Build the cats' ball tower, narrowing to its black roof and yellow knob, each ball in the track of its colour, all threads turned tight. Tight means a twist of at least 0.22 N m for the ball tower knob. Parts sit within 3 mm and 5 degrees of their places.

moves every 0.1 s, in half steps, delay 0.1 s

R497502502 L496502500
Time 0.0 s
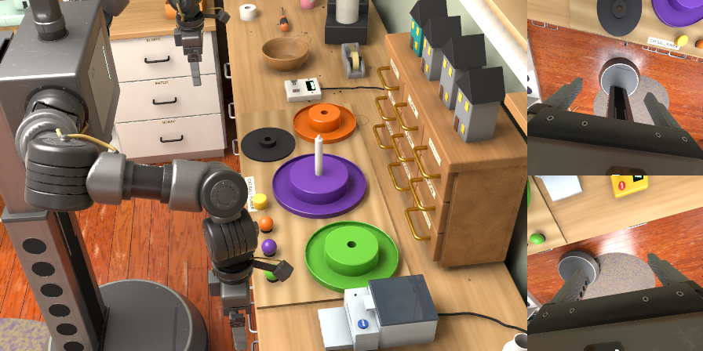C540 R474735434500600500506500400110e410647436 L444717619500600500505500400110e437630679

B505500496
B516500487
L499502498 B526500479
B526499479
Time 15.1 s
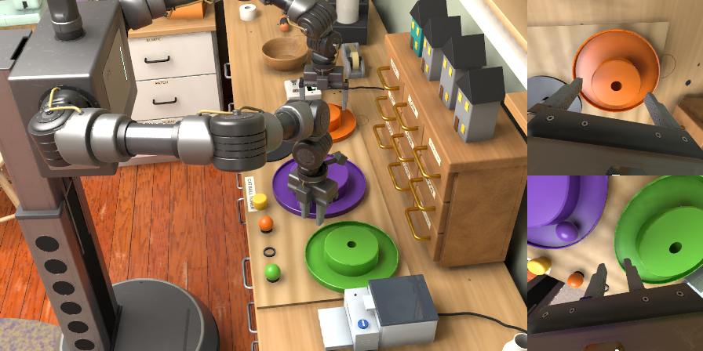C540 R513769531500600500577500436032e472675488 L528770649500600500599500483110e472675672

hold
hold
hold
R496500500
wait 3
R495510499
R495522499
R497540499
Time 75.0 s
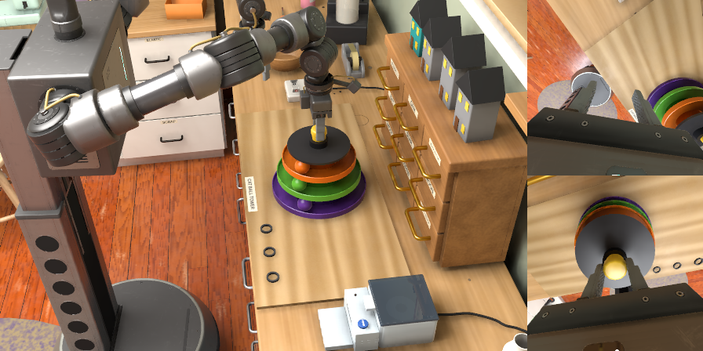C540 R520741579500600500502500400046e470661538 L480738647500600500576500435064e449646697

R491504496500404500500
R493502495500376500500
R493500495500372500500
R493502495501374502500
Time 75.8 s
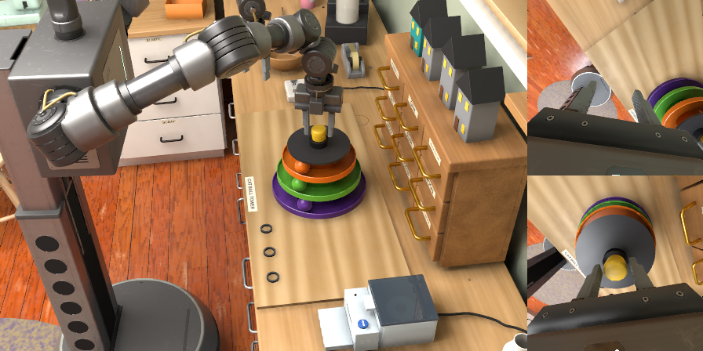C540 R520742579500600500600500499048e468655539 L480738647500600500576500435064e449646697

R493504495500372500500e501520518
R493504495500372500500e500520521
R493502495500372500500e501522522
R493502495500372500500e502522520
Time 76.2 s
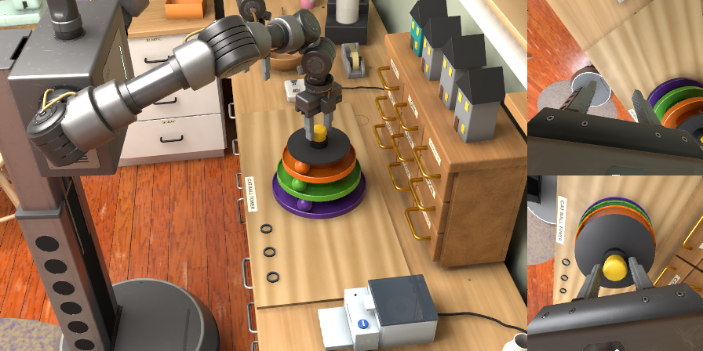C540 R520742579500600500564500577048e468654539 L480738647500600500576500435064e449646697

R493502495500372500500e502522520
R493504495501372502500e500522521
R493504495501372502500e501522522
R493502495500372500500e501522522
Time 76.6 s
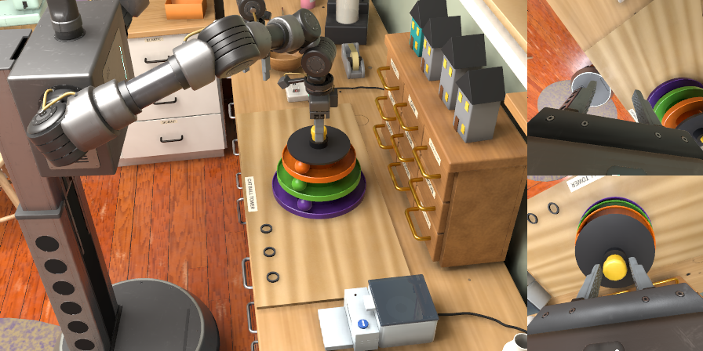C540 R520742579499600500480500598048e468654539 L480738647500600500576500435064e449646697

R494502497500374500500e500522521
R493504495500372500500e500522521
R493504495500372500500e502522520
R494504494500372500500e502522520
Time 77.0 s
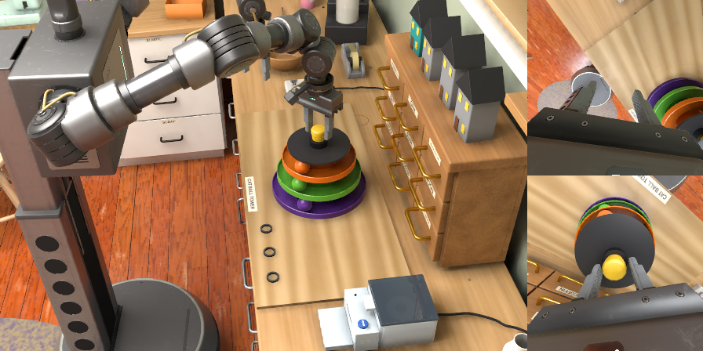C540 R520741579500600500412500547048e468654539 L480738647500600500576500435064e449646697

R493502495501372502500e502522520
R493502495501372502500e502522520
R494502497500372500500e498514520
R495504496500370500500
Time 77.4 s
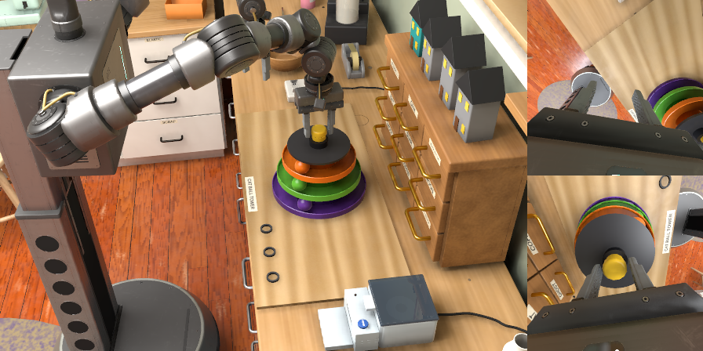C540 R520741579500600500408500461048e467654539 L480738647500600500576500435064e449646697

R495502496500378500485
R495500496500422500500
R494502497500466500500
hold
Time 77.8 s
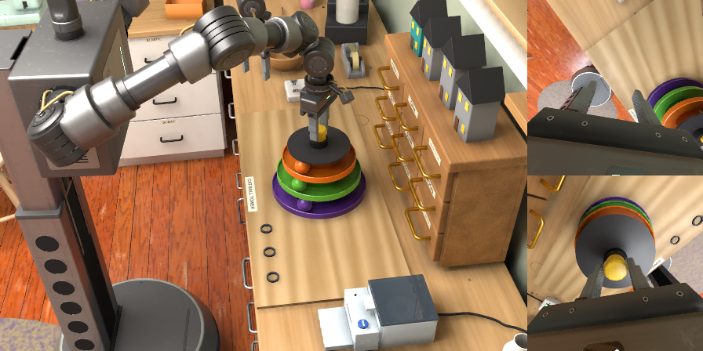C540 R520741579500600500453500412039e465650540 L480738647500600500576500435064e449646697

hold
hold
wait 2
R494502497502546499500
R494502497500592500500
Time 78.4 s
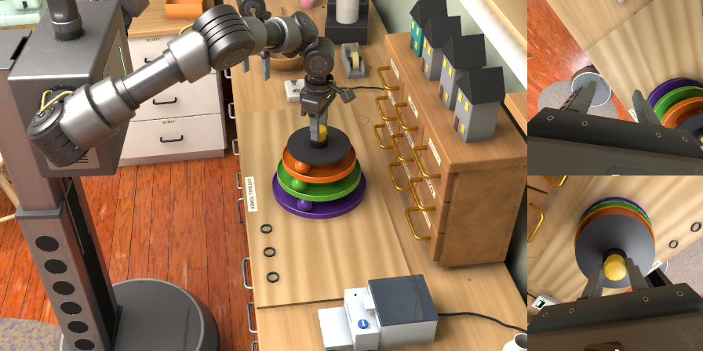C540 R520742579500600500452500412038e466651540 L480738647500600500576500435064e449646697

R492504498500618500500
R491504496500618500500
R491504496500620500500
R491504496500620500500
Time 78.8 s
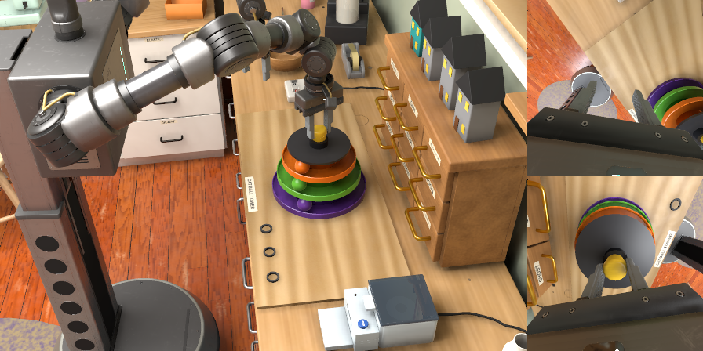C540 R520742579500600499404500471038e468656539 L481738647500600500576500435064e449646697

R491504496502620499500
R491504496502620499500e507534519
R491504496500620500500e500524521
R491504496500620500500e500520523
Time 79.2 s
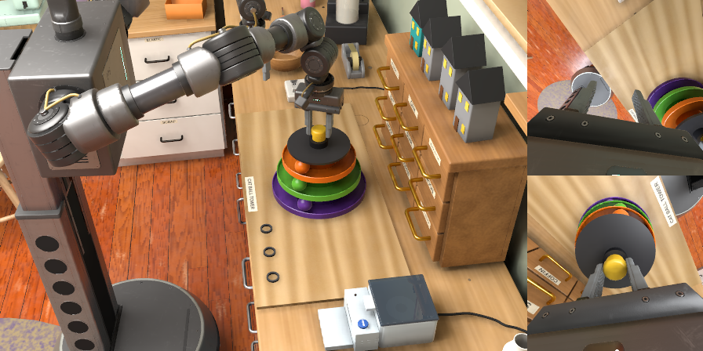C540 R520742579499600500414500552038e470659538 L480738647500600500576500435064e449646697

R491504496500620500500e500524521
R491504496500622500500e500520523
R491504496500620500500e498516524
R491504496498620501500e496516525
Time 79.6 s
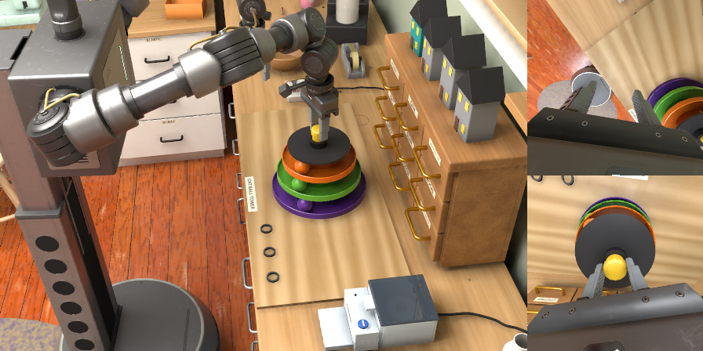C540 R520742579499600500480500598038e470660538 L480738647500600500576500435064e449646697

R491504496498620501500e498520524
R491504496498620501500e498520524
R491504496498620501500e498520524
R491504496498620501500e497518523
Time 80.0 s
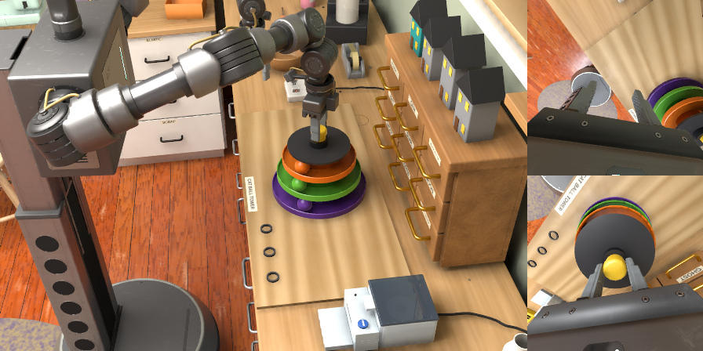C540 R520742579500600501558500581038e470660538 L480738647500600500576500435064e449646697

R491504496498622501500e497518523
R491504496498620501500e497518527
R491504496498620501500e497520527
R491504496498620501500e497520527
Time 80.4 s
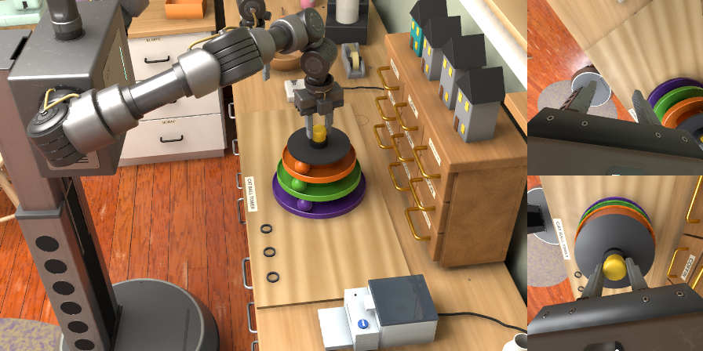C540 R520742579500600500599500511038e470659538 L480738647500600500576500435064e449646697

R491504496498620501500e497522527
R491504496500620500500e499518526
R491504496500620500500e499520522
R491504496500618500500e499520522
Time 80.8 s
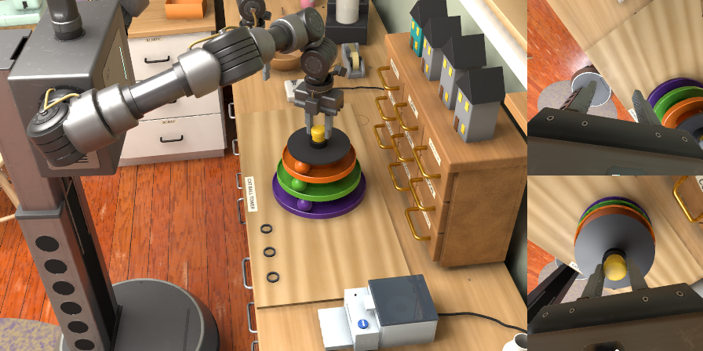C540 R520742579500600500576500435038e470660538 L480738647500600500576500435064e449646697

R491504496500620500500e500524523
R489504497500612500510e501530522
R489504497500574500500e501528525
R489504497500522500500
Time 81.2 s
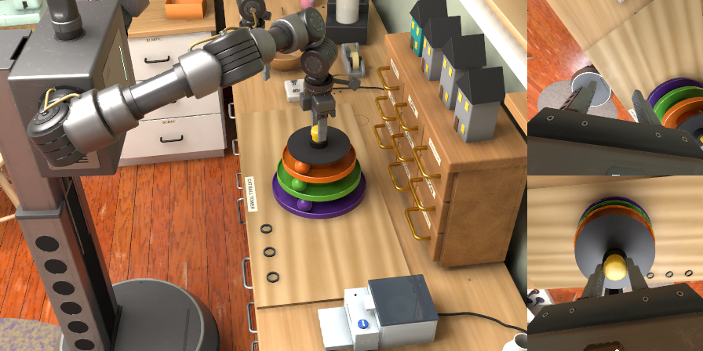C540 R520742579500600500508500400038e470661538 L480738647500600500576500435064e449646697

R491504496500456500500
R492504493500404500500
R492502493500378500500
R492502493501372502500
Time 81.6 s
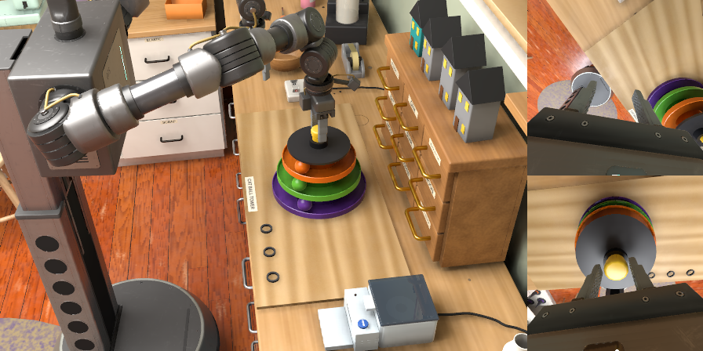C540 R520742579500600500543500410048e469658538 L480738647500600500576500435064e449646697

R493504495501372502500
R493502495500372500500e495506524
R491502496500370500500e499514522
R494502497500372500500e500520521
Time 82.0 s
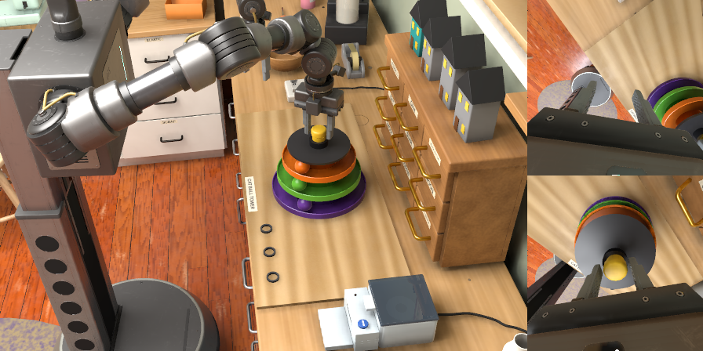C540 R520742579500600500597500476048e468655538 L480738647500600500576500435064e449646697

R494504494500372500500e500520521
R493504495500374500500e502524520
R493504495500372500500e502522520
R493504495500372500500e502522520
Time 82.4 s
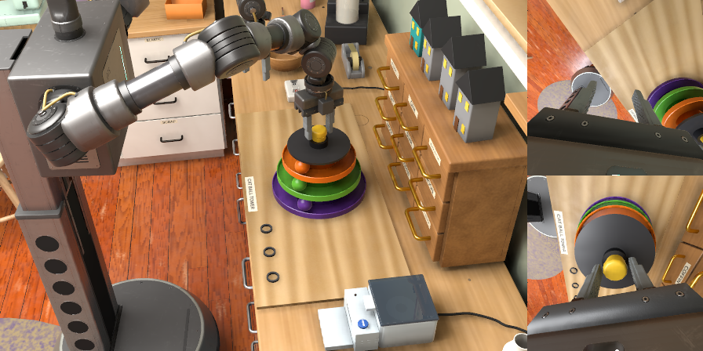C540 R520742579500600500579500561048e468655539 L480738647500600500576500435064e449646697

R493502495500372500500e501522522
R493502495501372502500e500522521
R493502495501372502500e500522521
R493504495500374500500e502522520
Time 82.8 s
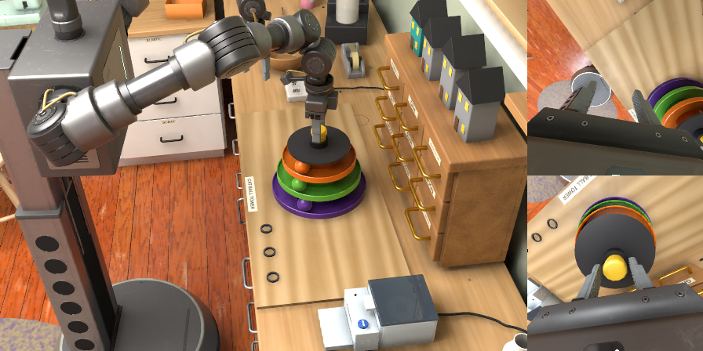C540 R520742579499600500502500600048e468655539 L480738647500600500576500435064e449646697

R493504495500372500500e500520521
R493504495500370500500e500520521
R494502497500372500500e500522521
R494502497500374500500e502522520
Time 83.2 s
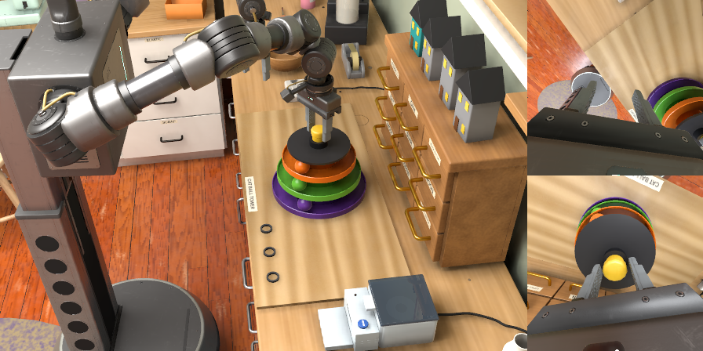C540 R520742579500600500424500565048e468654539 L480738647500600500576500435064e449646697

R493504495501372502500e502522520
R493504495501370502500e502522520
R493502495500372500500e502522520
R495502496500372500500e498514520
